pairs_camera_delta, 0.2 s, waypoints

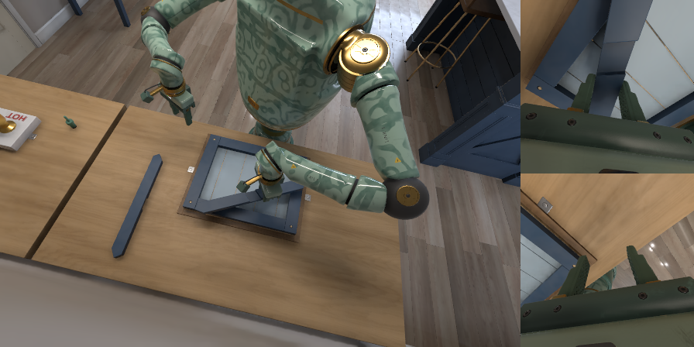R -269 -198 822, -10 46 88, -75 -62 23, 56. L 13 62 772, -10 46 88, -30 -86 42, 35. Base. Camera 794, 10 -45 -89

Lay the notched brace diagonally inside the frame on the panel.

R: position x=+0 y=+0 z=+0 | L: position x=-8 y=-48 z=+25 rotation rx=+1.0 ry=-2.1 rz=-4.4 grip=-11 | base forward=+0 left=+0 turn_left=+0.0
